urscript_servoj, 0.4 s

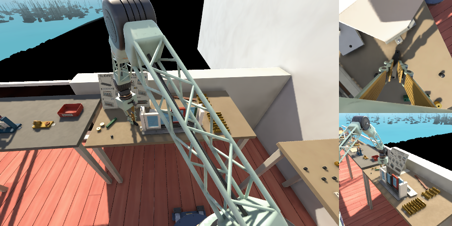R joints -31 55 87 0 37 161, 786 451 26, 0 0 -100, -76 65 0, 16. Torso joints 149. Base. Camera 62 205 783, 72 -5 -69, -7 -100 0
servoj([-0.5382, 0.9641, 1.5251, 0.0005, 0.6539, 2.8111])
rq_move(231)
set_torso([0.149])
set_base([0.000, 0.000, 0.0000])

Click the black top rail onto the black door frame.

servoj([-0.5382, 0.9597, 1.5257, 0.0004, 0.6578, 2.8112])
rq_move(255)
